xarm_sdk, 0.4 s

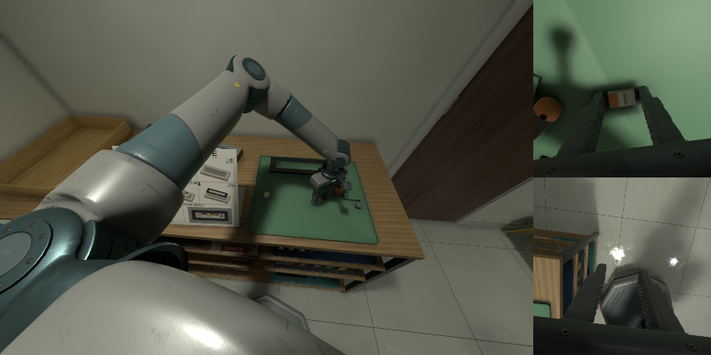R 405 -498 240, 0 1 -100, -94 -35 -1, 44. L 600 28 18, 0 0 -100, -80 60 0, 48. Base. Head 27 50. Camera 124 32 666, 57 29 -77, 45 -89 0
right.set_servo_cartesian([405.0, -497.9, 240.4, -179.7, 0.2, -69.6])
right.set_gripper_position(295)
left.set_servo_cartesian([599.5, 28.0, 18.4, 179.9, 0.1, -126.5])
left.set_gripper_position(320)
base.move(0.0, 0.0, 0.0)
head.move(27.0, 49.9)

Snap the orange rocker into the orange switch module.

right.set_servo_cartesian([405.0, -497.8, 240.4, -179.7, 0.2, -69.6])
left.set_servo_cartesian([599.2, 27.5, 18.5, 179.9, 0.1, -126.5])
left.set_gripper_position(2)
base.move(0.1, 0.0, 0.0)
